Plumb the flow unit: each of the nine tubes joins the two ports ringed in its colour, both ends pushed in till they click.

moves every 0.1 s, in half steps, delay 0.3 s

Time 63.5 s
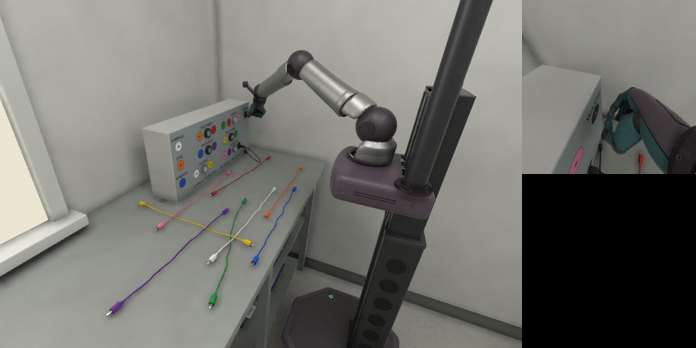C527 R489601617452584524546501589000t518537607i518557608m507544574r490540566l479539559e539522505

R497496498
hold
hold
Rt500492500i499507500
R500498497500502500500
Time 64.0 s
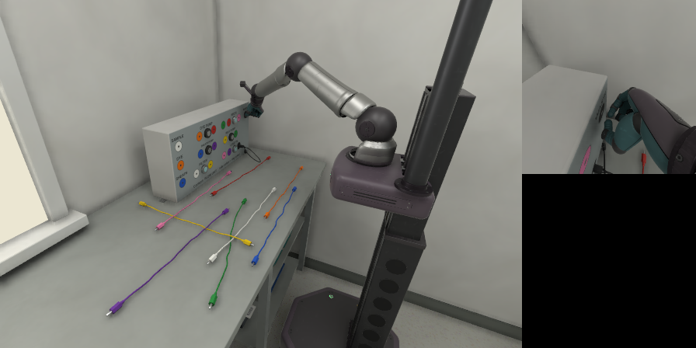C527 R486600617452584524546501589000t518537607i518557608m507544574r490540566l479539559e538523505

Rt500494500
R502498497
R511500498
R520500497500498500500
R526500499
R526500499
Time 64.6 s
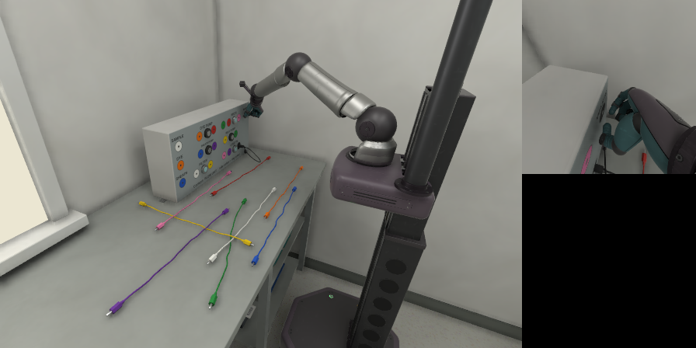C527 R486600617452584524546501589010t518529607i518564608m507544574r490540566l479539559e537523505

R520502500
R511500498
hold
hold
hold
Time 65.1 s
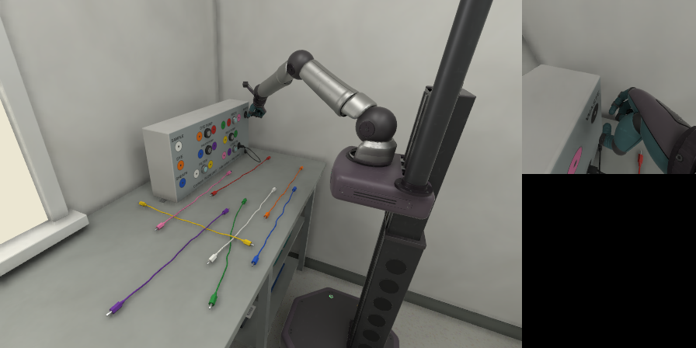C527 R490601617452584524546501589010t518529607i518564608m507544574r490540566l479539559e539521505

Rt500505500i501495500
hold
Ri501495500
Ri500497500
Rt500501500
Rt500502500
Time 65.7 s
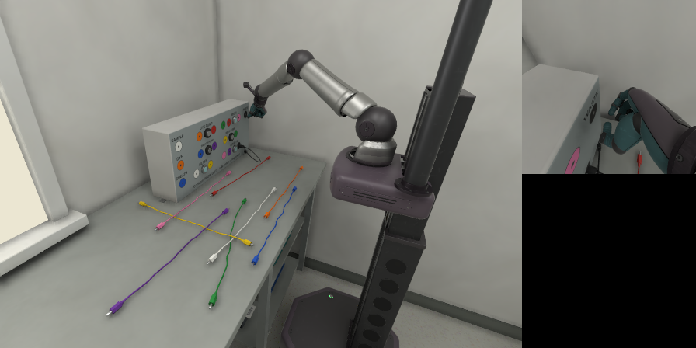C527 R491601617452584524545501589005t518533607i518561608m507544574r490540566l479539559e539521505

Rt500500498i501497498
Rt501507495i502491495m500500497r500500498l500500498
Rt500501499i500497499m500499500r499500500l499500500
Rt501507497i501495497m500500498r500500498l500500498
Rt500498503i499505503m500500502r500500501l500500501
Rt499498502
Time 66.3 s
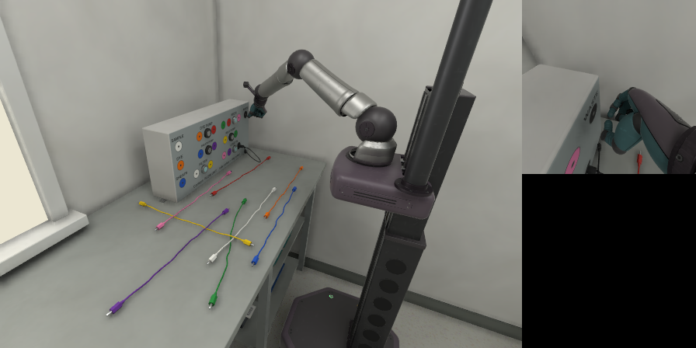C527 R491601617452584524546501589000t518537605i519555606m507544574r490540566l479539559e539521505

hold
hold
R504496498
R500496497
R494496498502500501500
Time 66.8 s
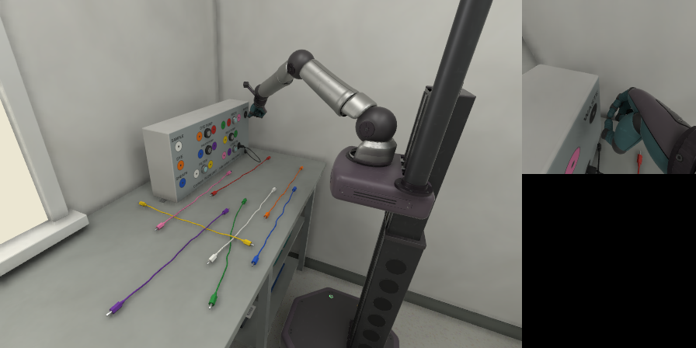C527 R491601617452584524546501589000t517537606i519557608m507544575r490540566l479539559e539521505

R485496496
R482496497
R482496497
R484496498
R488498499
R494498498
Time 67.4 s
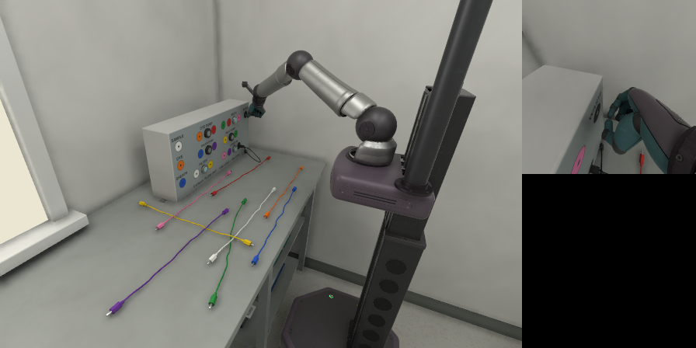C527 R488600616451584524546500589000t517537606i519557608m507544575r490540566l479539559e538522505

hold
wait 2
R504498495
hold
R505498494500502500500
hold
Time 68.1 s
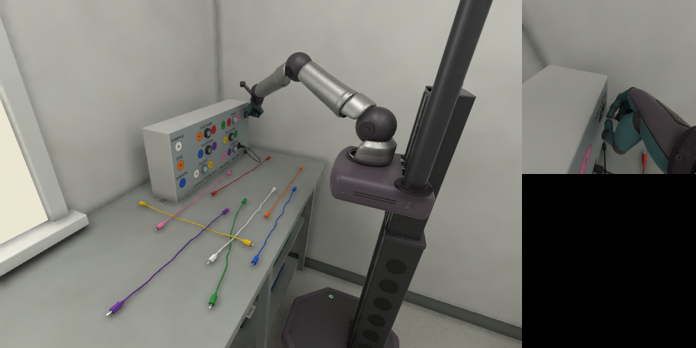C527 R486600617451584524546500589000t517537606i519557608m507544575r490540566l479539559e538523505

hold
hold
R527486488t500494501i499506500
R549478474t500492502i499507500
R570486453496498502500t500493501
